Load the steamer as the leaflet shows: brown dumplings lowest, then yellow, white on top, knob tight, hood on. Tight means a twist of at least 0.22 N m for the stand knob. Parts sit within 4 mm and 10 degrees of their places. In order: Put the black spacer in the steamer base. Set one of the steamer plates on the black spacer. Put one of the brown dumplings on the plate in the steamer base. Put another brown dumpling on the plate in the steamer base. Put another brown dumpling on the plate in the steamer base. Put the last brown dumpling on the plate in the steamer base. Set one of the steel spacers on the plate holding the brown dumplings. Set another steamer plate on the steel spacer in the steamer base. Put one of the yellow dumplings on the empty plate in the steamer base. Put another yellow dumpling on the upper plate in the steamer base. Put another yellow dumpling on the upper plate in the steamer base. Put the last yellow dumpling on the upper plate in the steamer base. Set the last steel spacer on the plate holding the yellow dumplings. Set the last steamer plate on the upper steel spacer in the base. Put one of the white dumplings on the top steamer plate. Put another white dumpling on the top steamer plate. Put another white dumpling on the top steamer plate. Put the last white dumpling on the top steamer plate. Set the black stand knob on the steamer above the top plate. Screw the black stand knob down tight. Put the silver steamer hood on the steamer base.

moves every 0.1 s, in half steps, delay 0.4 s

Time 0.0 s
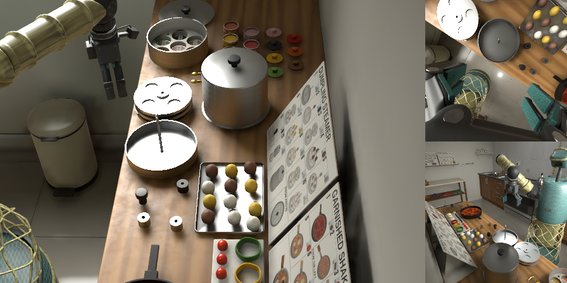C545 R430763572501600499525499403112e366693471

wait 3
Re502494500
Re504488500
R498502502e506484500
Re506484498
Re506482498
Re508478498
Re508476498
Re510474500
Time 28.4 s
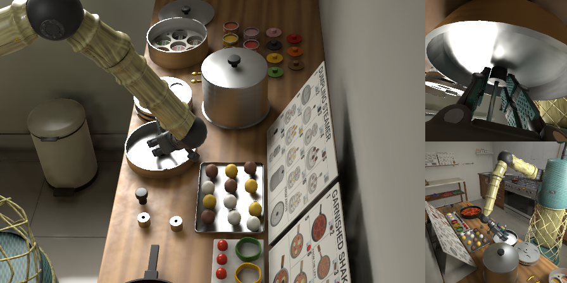C545 R452829583455571555423500436046e415687536

R496444504
R488428516500504500500
R479428529500506500500
R477442537500506500500
R479460541500508500500e479458521
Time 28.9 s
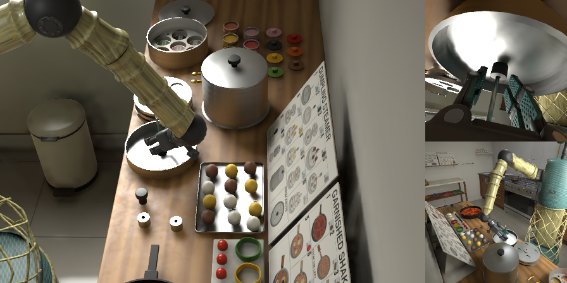C545 R452825583455571555423500436046e414685536

R477470555500510500500e479462527
R472474573500514502500
R478484591500518502500
R489496602500520500500
R500506594500518500500
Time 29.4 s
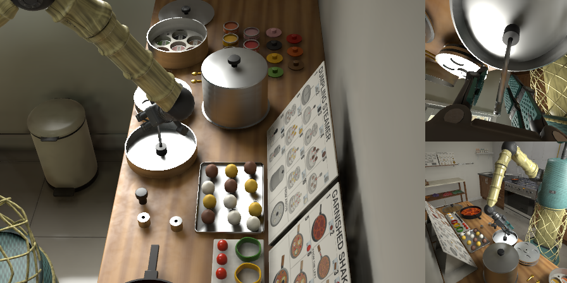C545 R447810592459571557419500441046e407669538

R510510582500516500500
R520510580500516500500
R528512579500516498500
R532512567500514498500e505524540
R531510549502510500500e505522532
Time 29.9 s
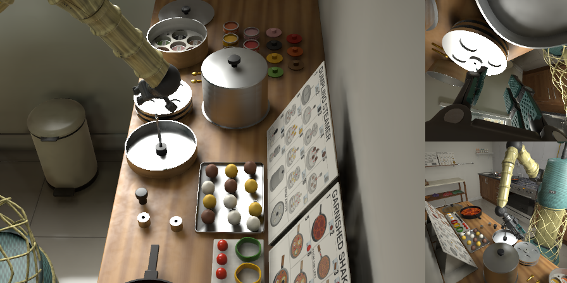C545 R443808617468571563411500455046e404665547

R521506527502506500500e504514514
hold
hold
hold
R496516506500498498515
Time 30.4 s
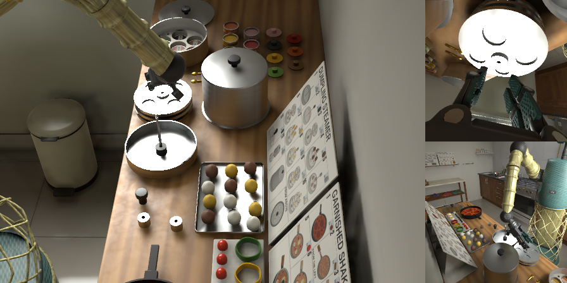C545 R450811634475571566406499466046e405671558

R494534510500496500500
R496540506
R498534502
R500518500500500498500
hold
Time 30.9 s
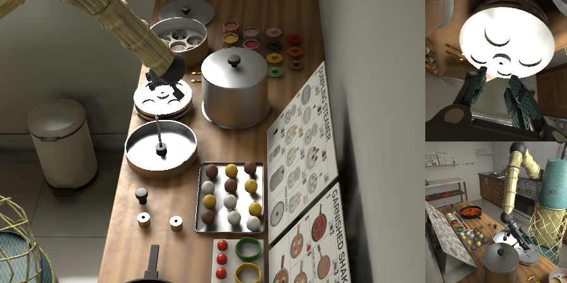C545 R450813636476571566406500465054e406673559

hold
hold
R500500500500500500460
R500500500500500500460
R498500500500500500460
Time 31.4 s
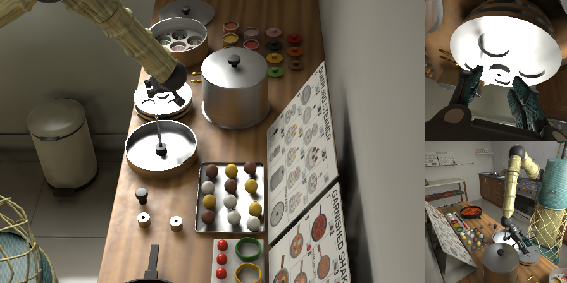C545 R450819636475571566406500465061e408678559

R498500500500500500464
hold
hold
R500496500
R500476500
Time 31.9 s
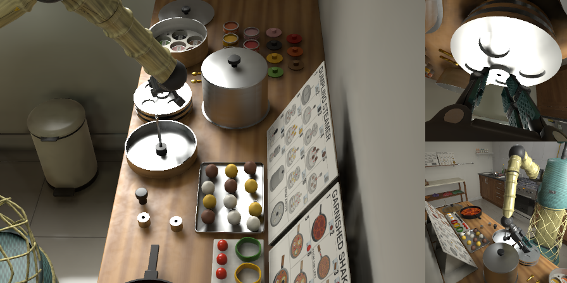C545 R450819636475571566406500465036e408678559

R500458502
R498466500
hold
R500500500
hold
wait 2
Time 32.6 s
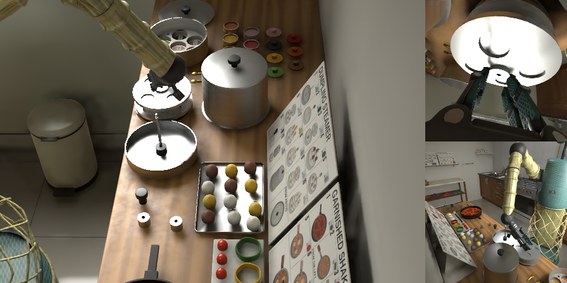C545 R450813636476571566406501465036e406674559

R500490492
R500480484
R499472476
R499464470
R501456464
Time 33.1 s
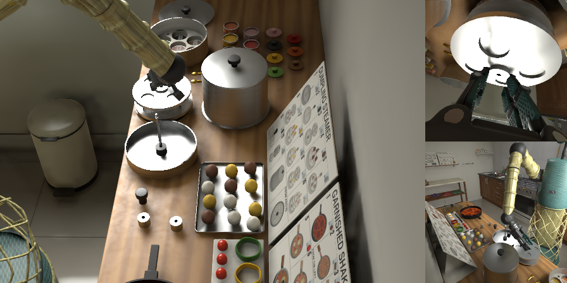C545 R450813636475571566406500465036e406673558

R501450456e479458479
R501444448
R500440440
R500442430500502502500
R502448424
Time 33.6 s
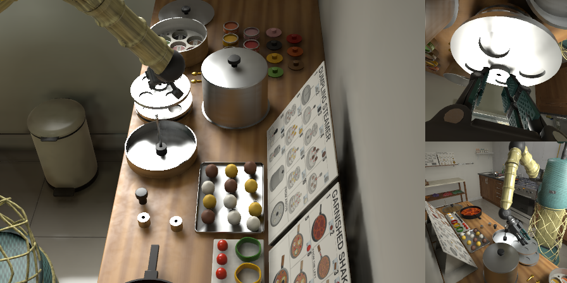C545 R450805629476571566406501465036e403667554

R502460426
R502470428e483474464
R500480432
R500488434
R500494438500500500500
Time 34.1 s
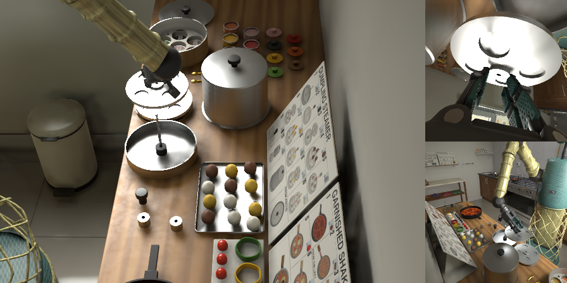C545 R451790611476571567406500466036e397654542

R503498446
R501500458
R499500470
R500498486
hold
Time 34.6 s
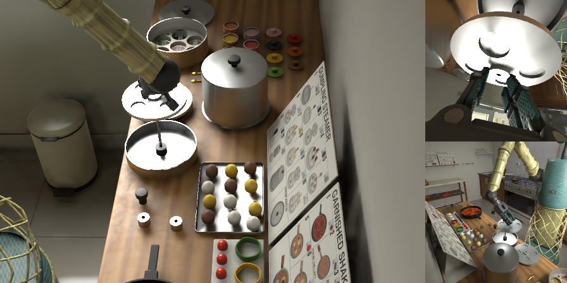C545 R451785592476571567406500466036e394649532

hold
hold
R498514500
R498526500500498500500
R500528500
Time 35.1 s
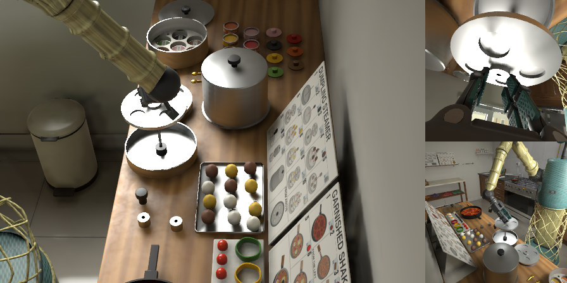C545 R451785585476571567406500466036e393649527

R500520500
R498510500
R498508500
hold
hold
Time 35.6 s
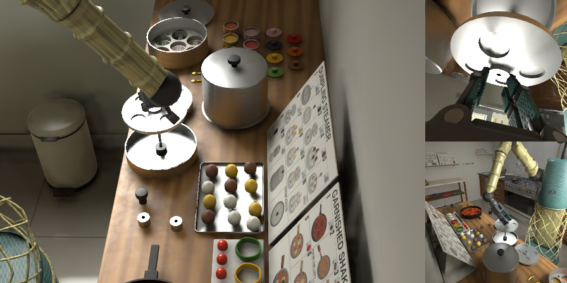C545 R452790585475571566406500465036e396652527

R500506502
R502504502
R500504502
hold
R498504502
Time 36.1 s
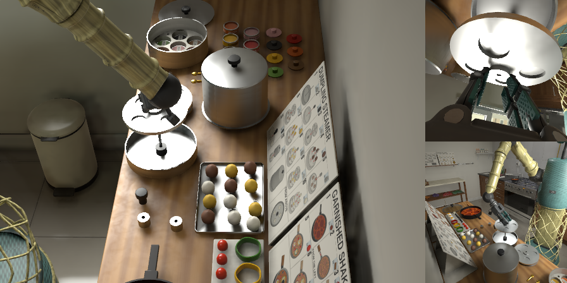C545 R451790585476570567406500465036e396653527

R496504502
hold
hold
hold
R496504500
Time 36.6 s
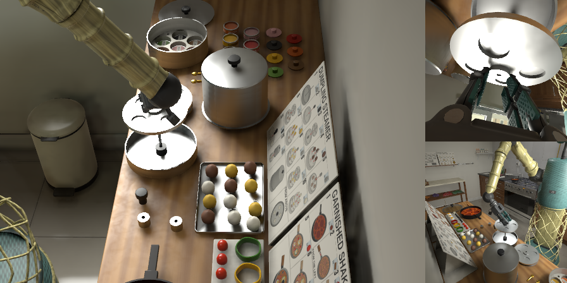C545 R452790585476571566406500465036e396653527

hold
R498504498
R500504498
hold
R500504498
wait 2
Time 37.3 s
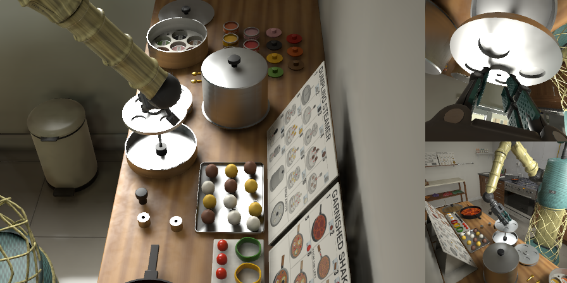C545 R451790584476570567406500465036e396653527

R502504498
R502504500
R502504502
hold
R502504504
R500504506
Re500502510
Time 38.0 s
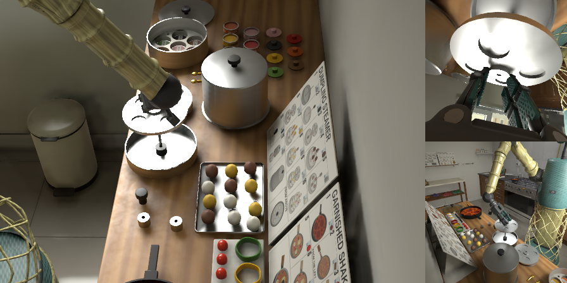C545 R451790584475570567406500465036e396653527

hold
hold
R500504502
hold
R500504504
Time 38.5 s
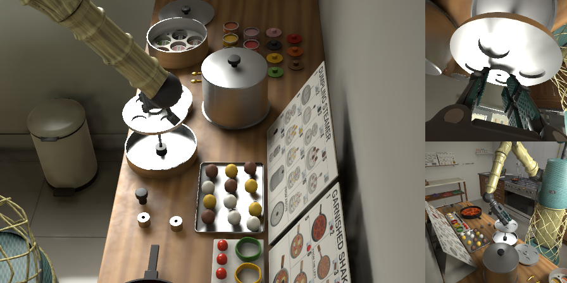C545 R452790585475571566406500465036e396653528

R498504504
hold
R496504504
R494504502
R494504500
